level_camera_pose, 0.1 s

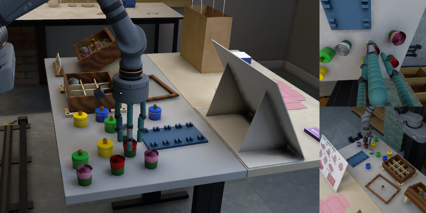R -58 584 1008, 1 100 0, 89 0 -46, 51. Base. Camera 1435, 2 42 91, 100 -5 0
R486646502501600500589500454051 B500500500

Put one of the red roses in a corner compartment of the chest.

R486646502501600499588499453037
